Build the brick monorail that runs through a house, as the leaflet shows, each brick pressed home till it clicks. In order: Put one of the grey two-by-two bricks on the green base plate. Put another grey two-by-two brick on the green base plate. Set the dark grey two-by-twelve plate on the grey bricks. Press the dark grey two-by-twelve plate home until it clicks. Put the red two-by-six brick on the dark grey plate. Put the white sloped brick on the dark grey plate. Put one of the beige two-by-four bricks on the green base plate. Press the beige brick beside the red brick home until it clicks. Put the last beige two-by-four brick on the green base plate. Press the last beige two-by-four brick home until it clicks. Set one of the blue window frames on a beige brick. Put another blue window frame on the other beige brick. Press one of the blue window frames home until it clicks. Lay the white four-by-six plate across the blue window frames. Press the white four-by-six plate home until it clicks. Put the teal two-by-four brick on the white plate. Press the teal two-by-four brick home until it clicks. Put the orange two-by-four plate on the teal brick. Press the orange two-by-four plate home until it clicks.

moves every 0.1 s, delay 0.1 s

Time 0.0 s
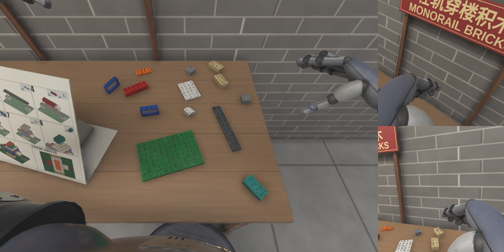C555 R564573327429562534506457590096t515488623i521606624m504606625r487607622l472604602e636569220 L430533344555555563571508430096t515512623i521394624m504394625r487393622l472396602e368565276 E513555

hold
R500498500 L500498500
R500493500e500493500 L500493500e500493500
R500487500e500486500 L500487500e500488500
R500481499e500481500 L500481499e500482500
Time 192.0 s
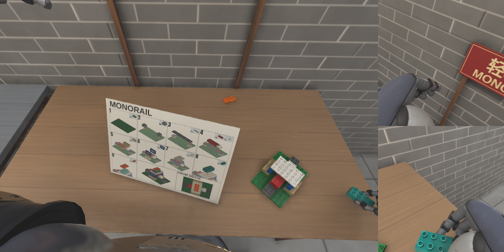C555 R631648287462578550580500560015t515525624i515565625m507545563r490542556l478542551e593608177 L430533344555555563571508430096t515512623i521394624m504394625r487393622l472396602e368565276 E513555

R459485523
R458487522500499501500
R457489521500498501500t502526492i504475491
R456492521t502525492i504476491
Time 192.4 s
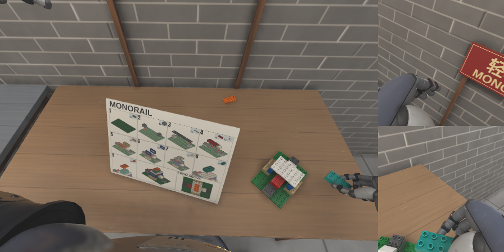C555 R613641297461578549579501561015t515525624i515565625m507545563r490543556l478542551e586616183 L430533344555556563571508430096t515512623i521394624m504394625r487393622l472396602e368565276 E513555

R455496521501499501500t502524493i504477492
R457503519501499501500t502522493i504478492
R461511516501499501500t502521494i504479493
R471516512
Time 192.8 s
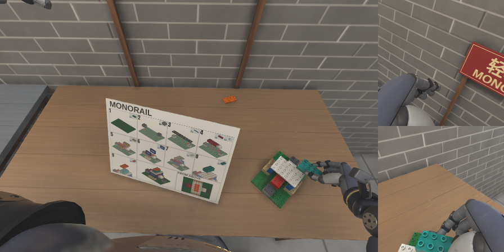C555 R593641306460577550578501562015t515525624i515566625m507545563r490543556l478542551e576625190 L430533344555556563571508430096t515512623i521394624m504394625r487393622l472396602e368565276 E513555

R484519506500499501500
R494515502t502523493i503477492
Rt502524492i503476491
Rt503525492i503475491
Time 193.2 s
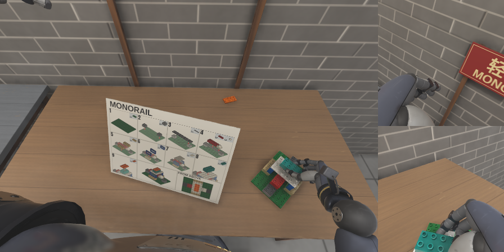C555 R587648308459576549578502563015t515525624i517566625m507545563r490543556l478542551e571626191 L430533344555556563571508430096t515512623i521394624m504394625r487393622l472396602e368565276 E513555

Rt503526492i503474490
R500500500t504527491i503473489
hold
hold
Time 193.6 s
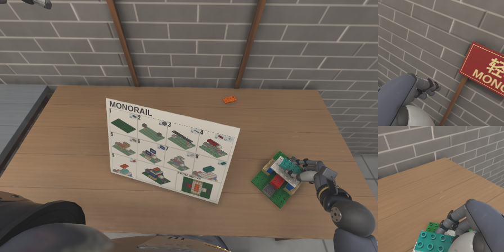C555 R587648308459576549578501563014t514526624i521565626m507545563r490543556l478542551e571626191 L430533344555555563571508430096t515512623i521394624m504394625r487393622l472396602e368565276 E513555

R501502499498502500500t506532488i498468485
R501504499497504501500t509536485i498464482
R501504500t510537484i500463481
R500503500t509535486i504467484
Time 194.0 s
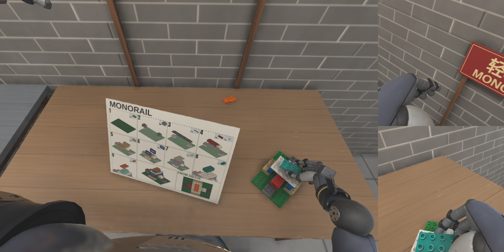C555 R587649308459577549580504560014t515525624i517565625m507545563r490543556l478542551e569627192 L430533344555555563571508430096t515512623i521394624m504394625r487393622l472396602e368565276 E513555

R500502499t505530489i504472488
R500502499t501524492i504478492
R501502500t498519495i502482494
Rt498517495i499482494
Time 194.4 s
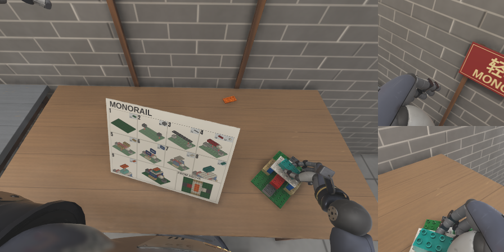C555 R587650308460577549580504560015t520525624i518566625m507545563r490543556l478542551e569627192 L430533344555555563571508430096t515512623i521394624m504394625r487393622l472396602e368565276 E513555

R500501500t499516496i501484495
R500502500t499516496i502485496
Rt500519495i503483495
R500502499t500525492i504477492
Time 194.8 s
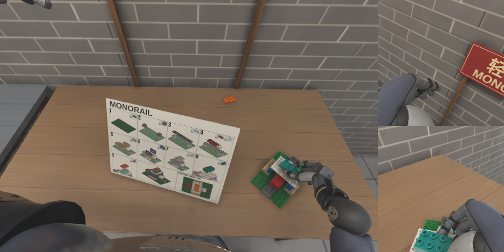C555 R587650308460577549580503560016t518524624i515565625m507545563r490543556l478542551e569627192 L430533344555555563571508430096t515512623i521394624m504394625r487393622l472396602e368565276 E513555

Rt500526492i504476491
Rt500527491i504474490
R500504499t501528491
R500505499
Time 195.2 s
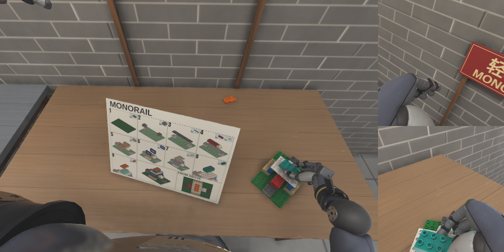C555 R587650308460577549580503560015t517525624i515565625m507545563r490543556l478542551e569627192 L430533344555555563571508430096t515512623i521394624m504394625r487393622l472396602e368565276 E513555

Rt501527491
R500505500t500526492i504476491
hold
Rt500525492i504477492
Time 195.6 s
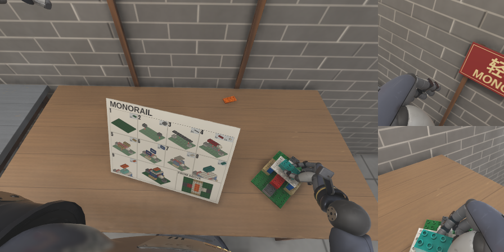C555 R587650308460577549580503560015t517525624i515565625m507545563r490543556l478542551e569627192 L430533344555555563571508430096t515512623i521394624m504394625r487393622l472396602e368565276 E513555

Rt500524492i504478492
Ri504478493
Rt499523493
R500501500t499526492i503477492
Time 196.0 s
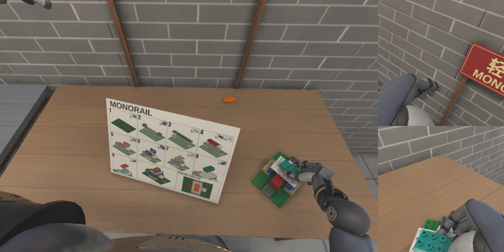C555 R587650308460577549580503560015t517524624i516565625m507545563r490543556l478542551e569627192 L430533344555555563571508430096t515512623i521394624m504394625r487393622l472396602e368565276 E513555

R500498500i503476491
R500495500
R501493500t502524493i503478492
Rt503522494i503479493
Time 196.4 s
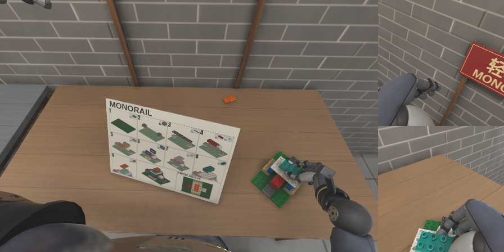C555 R587649308460577549580504560015t514525624i515565625m507545563r490543556l478542551e569627192 L430533344555556563571508430096t515512623i521394624m504394625r487393622l472396602e368565276 E513555

R500500500i503480493
Rt503521494
Rt502520495i503481494
hold
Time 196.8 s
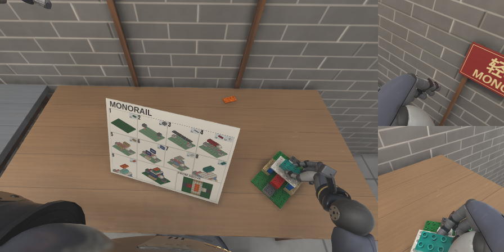C555 R587649308460577549580504560016t514524624i515565625m507545563r490543556l478542551e570627192 L430533344555555563571508430096t515512623i521394624m504394625r487393622l472396602e368565276 E513555

hold
R500501501502498499500
R500503501503495499500
R500503501502496499500
R500502500t502519495i503482494
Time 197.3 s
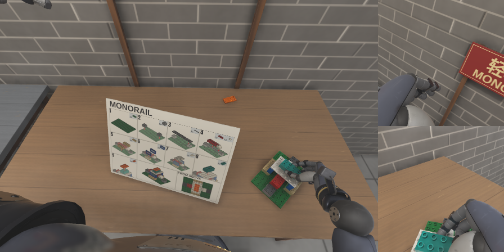C555 R587649308458577549577501564016t514524624i515565625m507545563r490543556l478542551e572626191 L430533344555555563571508430096t515512623i521394624m504394625r487393622l472396602e368565276 E513555

hold
R500501500
hold
R500501501
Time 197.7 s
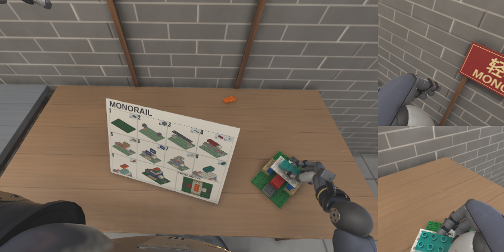C555 R587650308458577549577501564016t515524624i515565625m507545563r490543556l478542551e572626191 L430533344555555563571508430096t515512623i521394624m504394625r487393622l472396602e368565276 E513555

R500501500
hold
Rt502520495i503481494
R500501499
R500502499
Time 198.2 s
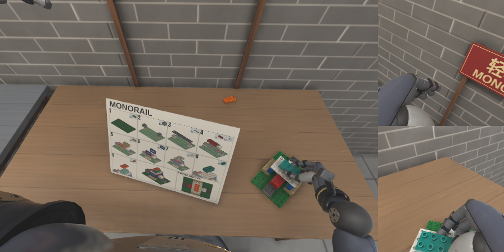C555 R587650308458577549577501564015t515525624i515565625m507545563r490543556l478542551e572626190 L430533344555555563571508430096t515512623i521394624m504394625r487393622l472396602e368565276 E513555

R500503500
R500504500
hold
hold
R500501500
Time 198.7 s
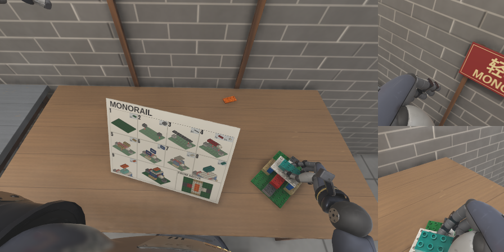C555 R587650308458576549577500564015t515524624i515565625m507545563r490543556l478542551e572626191 L430533344555555563571508430096t515512623i521394624m504394625r487393622l472396602e368565276 E513555

R500499500t501514497i502486496
R500499500t501505499i501495499
Rt500499500i500501500
Rt500498500i500502500
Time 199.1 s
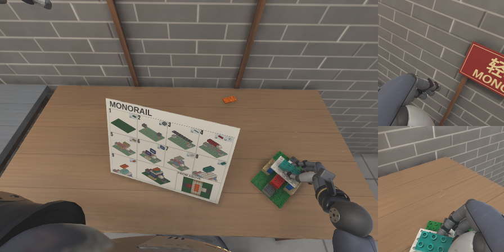C555 R587650308458577549577501564018t515523625i515567626m507545563r490543556l478542551e572626191 L430533344555555563571508430096t515512623i521394624m504394625r487393622l472396602e368565276 E513555

Rt500497500i500503500
Rt500496500i500504500
Rt500496500i500507500m500499505r500498504l500499501
Rt500498500i500505500m500498507r500499504l501498505
Rm500498508r500498507l500499504
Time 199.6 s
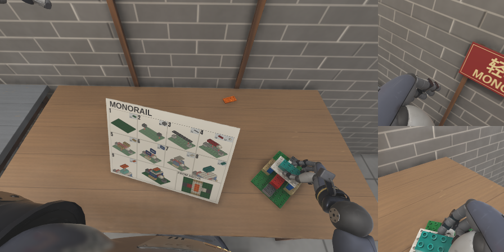C555 R587650308458577549577501564025t515519625i515574626m507543567r490541559l478540553e572626190 L430533344555555563571508430096t515512623i521394624m504394625r487393622l472396602e368565276 E513555

Rm500500506r500500504l500499503
R500499500t500497500i500503500m500501504r500500503l500500502
R500494500t500495500i500506500r500500502
R500489500m500500502r500500502l501500502
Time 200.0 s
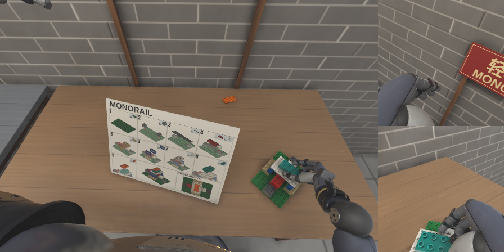C555 R587649308458577549577501564029t515517625i515577626m507544573r490541563l478540556e572626191 L430533344555555563571508430096t515512623i521394624m504394625r487393622l472396602e368565276 E513555

R500485501497500497500r500500502
R501485503494500493500r500500502l500500502
R502488504492500490500l500500502
R502492505490500488500r500499501
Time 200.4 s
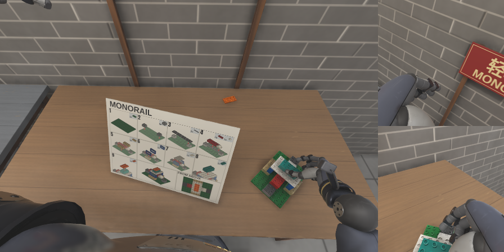C555 R588643309466584543577499564033t515514625i515580626m507543574r490541566l478540559e574628196 L430533344555555563571508430096t515512623i521394624m504394625r487393622l472396602e368565276 E513555

R503495506490500487500
R505498507490500487500
R506499508490499488500
R507501508490499488500
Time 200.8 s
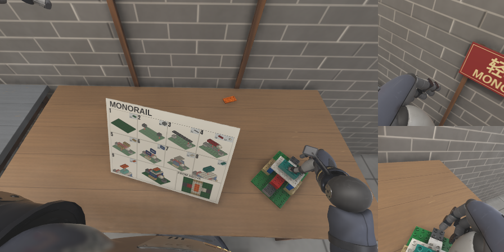C555 R591642311483594529576494565033t515514625i515580626m507543574r490540566l478540559e578630207 L430533344555555563571508430096t515512623i521394624m504394625r487393622l472396602e368565276 E513555

R507505508491500489500
R505509507493500492500
R503510504496500496500
R501509501
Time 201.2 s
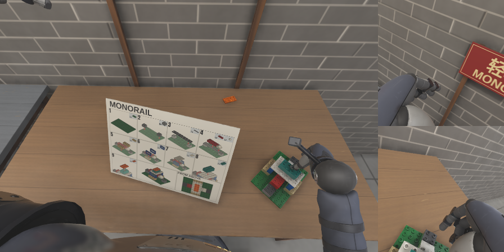C555 R593645314495598519575491565033t515514625i515580626m507543574r490540566l478540559e580631213 L430533344555556563571508430096t515512623i521394624m504394625r487393622l472396602e368565276 E513555

R500509499
R500513499500500500500
R500516500t500499500
R500519500
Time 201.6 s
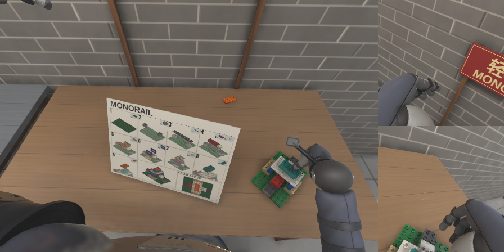C555 R594646314495598519575491565031t515515624i515580626m507543574r490540566l478540559e580631214 L430533344555555563571508430096t515512623i521394624m504394625r487393622l472396602e368565277 E513555

R500522499t500497501
R500524499
hold
R501523501
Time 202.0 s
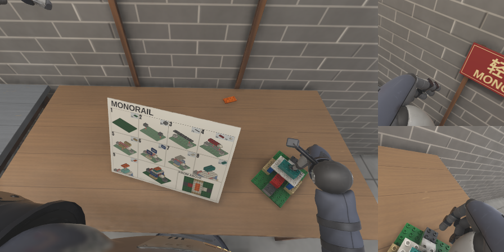C555 R594647314494598519575492566030t515517623i515580626m507543574r490540566l478540559e581631214 L430533344555555563571508430096t515512623i521394624m504394625r487393622l472396602e369566277 E513555

R502516502t500494502e499499493
R502508502t500494502
R502499502t499493502
R500493501
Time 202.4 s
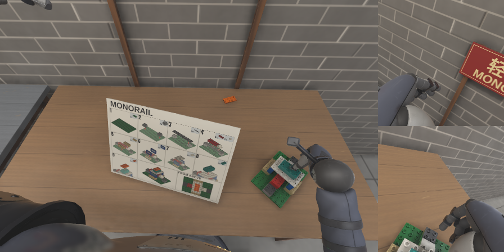C555 R593646314494598517575493566034t515513625i515580626m507543574r490540566l478540559e580631214 L430533344555556563571508430096t515512623i521394624m504394625r487393622l472396602e368565276 E513555

R499492500
Rt500501499
Rt500503499
Rt500503499
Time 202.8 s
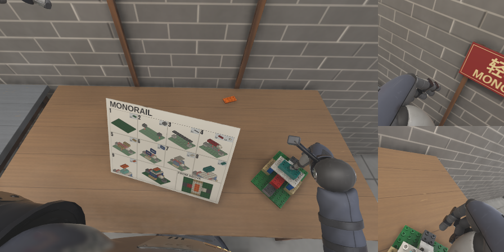C555 R593644314495598519575491565035t515511625i515580626m507543574r490540566l478540559e581631214 L430533344555555563571508430096t515512623i521394624m504394625r487393622l472396602e368565276 E513555

hold
hold
R500491500
R502482501500499500500
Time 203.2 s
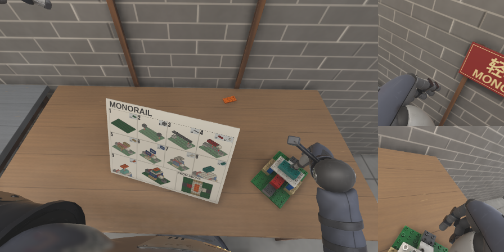C555 R593643314495598519575491565034t515513625i515580626m507543574r490540566l478540559e580631214 L430533344555555563571508430096t515512623i521394624m504394625r487393622l472396602e368565276 E513555

R511481506498494499500
R521486511496488498500
R529493516495485498500
R532499518495484498500
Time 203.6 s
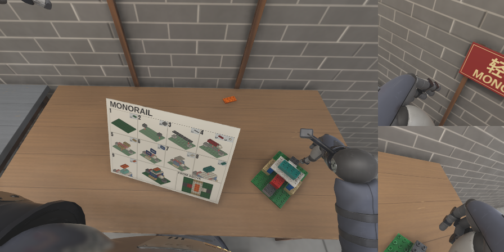C555 R601637318495599513564493576034t515513625i515580626m507543574r490540566l478540559e591627221 L430533344555555563571508430096t515512623i521394624m504394625r487393622l472396602e368565276 E513555

R533501518496484497500
R533501518496484497500
R533501518496484497500
R533501518497484498500
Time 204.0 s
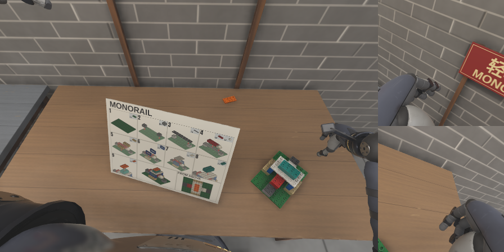C555 R616637326497600505543497590034t515513625i515580626m507543574r490540566l478540559e605619227 L430533344555555563571508430096t515512623i521394624m504394625r487393622l472396602e368565276 E513555

R531500517497485498500
R528499516498486497500
R521500512499489498500
R514500508499493499500
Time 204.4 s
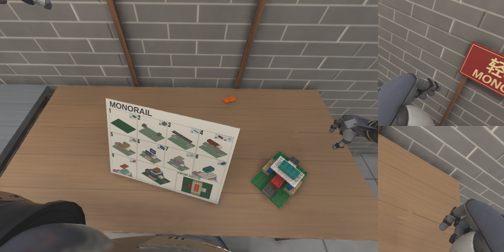C555 R628638332499600501523500597034t515513625i515580626m507543574r490540566l478540559e612612233 L430533344555556563571508430096t515512623i521394624m504394625r487393622l472396602e368565276 E513555

R507500504
hold
hold
hold
B500500503
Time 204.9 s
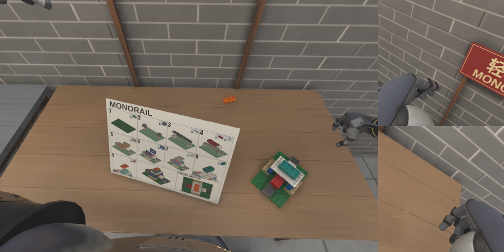C555 R630638333500600500521500598034t515513625i515580626m507543574r490540566l478540559e613611234 L430533344555555563571508430096t515512623i521394624m504394625r487393622l472396602e368565276 E513555

B500500513
B500500528
R499499501 L498500499 B500500543
R498499501500499499500 B500500555
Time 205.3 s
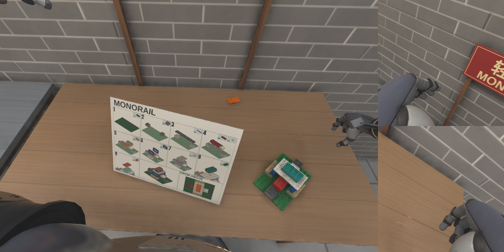C555 R630638333499600500521500598034t515513625i515580626m507543574r490540566l478540559e612611237 L430533344554556563571509430096t515512623i521394624m504394625r487393622l472396602e366565273 E513555

B500500563
R499500500 B500500569
L499500499 B500500571
R500500500 B500500571
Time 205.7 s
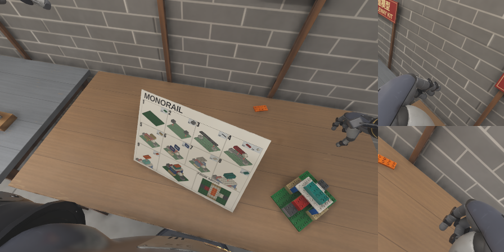C555 R630638334500600500520500598034t515513625i515580626m507543574r490540566l478540559e613611238 L430533344555556563571508430096t515512623i521394624m504394625r487393622l472396602e366566272 E513555

B500500568
B500500562
L501500500 B500500552
B500500540
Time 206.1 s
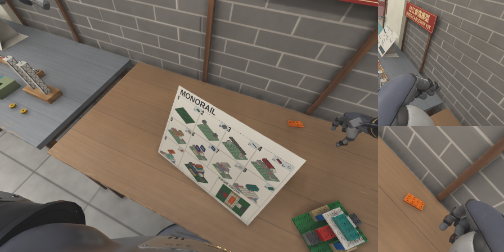C555 R630638334500600500520500598034t515513625i515580626m507543574r490540566l478540559e613611236 L430533344555555563571508430096t515512623i521394624m504394625r487393622l472396602e367566274 E513555

R501500499 L502499500 B500500526
B500500512
R502500498 L502500501
hold
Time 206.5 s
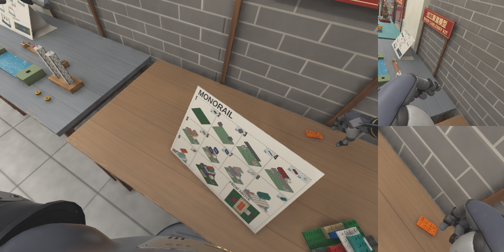C555 R630637333500600500520500598034t515513625i515580626m507543574r490540566l478540559e613611234 L430533344555555563571508430096t515512623i521394624m504394625r487393622l472396602e368565276 E513555

hold
R500500500500501500500
hold
hold
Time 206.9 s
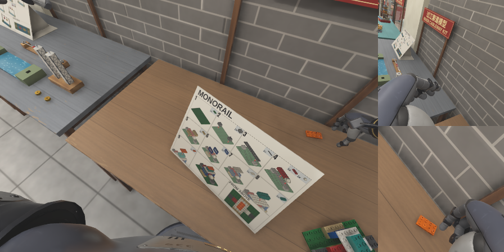C555 R630638333500600500521500598034t515513625i515580626m507543574r490540566l478540559e613611234 L430533344555555563571508430096t515512623i521394624m504394625r487393622l472396602e368565276 E513555

hold
hold
E487500
E461500
E427501
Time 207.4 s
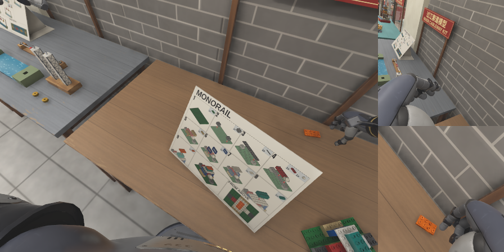C555 R624638340500600500516500599034t515513625i515580626m507543574r490540566l478540559e613611240 L424533340551555566575508434096t515512623i521394624m504394625r487393622l472396602e366565269 E510555

E395501
E374502
E368502
E377502
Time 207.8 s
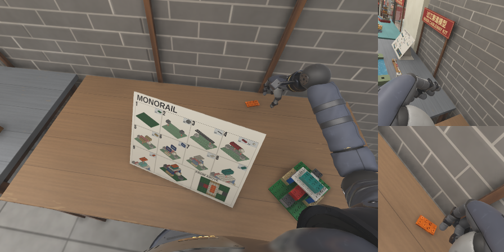C555 R558637387500600500467500594034t515513625i515580626m507543574r490540566l478540559e596611294 L382533292514556582597508478096t515512623i521394624m504394625r487393622l472396602e365565201 E481556

E400501
E434501
hold
hold
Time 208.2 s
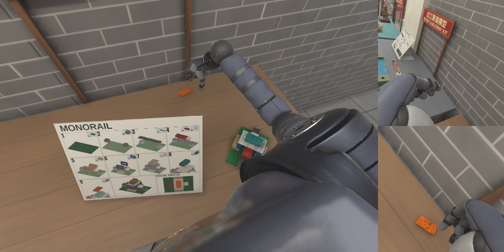C555 R502637398500600500436500577034t515513625i515580626m507543574r490540566l478540559e569611323 L369533248485555582599508513096t515512623i521394624m504394625r487393622l472396602e384565156 E461556

hold
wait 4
Rt500499500i500503500
Rt500493501i500510501
Rt500484500i500518500
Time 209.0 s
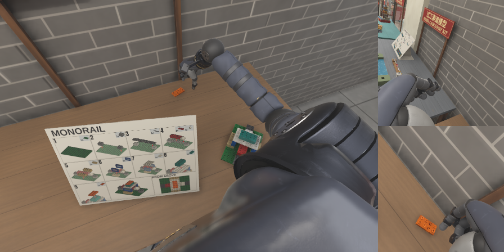C555 R499637398500600500435500576035t515512625i515582626m507543574r490540566l478540559e568611324 L369533246483555581599508514096t515512623i521394624m504394625r487393622l472396602e386565155 E460556

Rt500478499i500521498
Rt500482497i500515497
Rt500490498
hold
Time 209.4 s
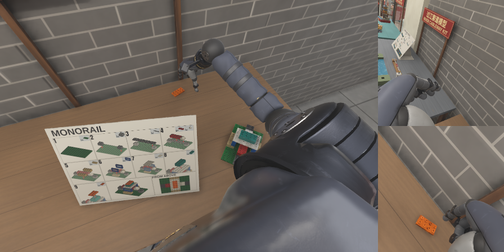C555 R499637398500600500435500576069t515489623i515604624m507543574r490540566l478540559e568611324 L369533246483555581599508514096t515512623i521394624m504394625r487393622l472396602e386565155 E460556

hold
hold
R498505505499500501500t500512501i500485502
R495512510498500502500t500516501i500482497
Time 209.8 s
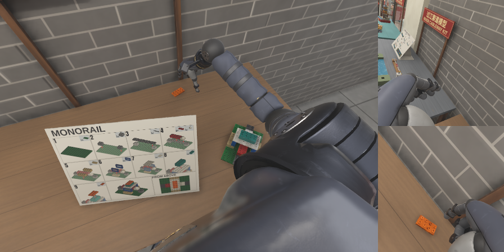C555 R499638398500600500435500576070t515489623i515605624m507543574r490540566l478540559e567611325 L369533246483555582599508514096t515512623i521394624m504394625r487393622l472396602e386565155 E460556

R491520516496499504500t500514499i500484495
R489527520495499507500t500510493i501487484
R487531523494500508500t501511486i501489486
R485532524493500508500t501510485i501491490
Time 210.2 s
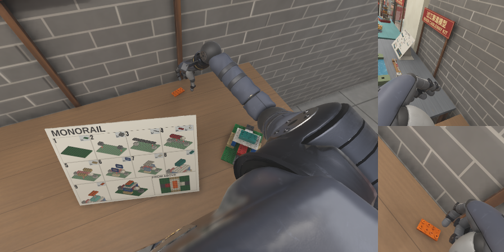C555 R495647406492599493434500575040t515507621i515581614m507543574r490540566l478540559e559612328 L369533246483555581599508514096t515512623i521394624m504394625r487393622l472396602e386565155 E460556

R485529525494500507500t501510488i501497496
R487526524495500506500t500505494i500498499
R491519518497501505500i500499500
R494512513499501503500t500502499i500499500
